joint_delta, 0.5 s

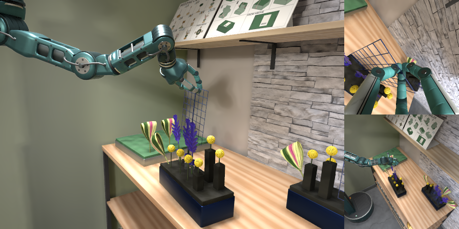R joints 46 64 51 49 -109 22, 653 -365 402, 81 -7 -58, 21 -89 41, 0, tips 0 -7 153, 7 4 154, -6 4 153. Torso joints 826. Base. Camera 111 -1055 489, 52 83 -21, 85 -53 1

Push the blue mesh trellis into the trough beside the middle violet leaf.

R493467525471519477500t500507496i491495495m508496496 B500500500
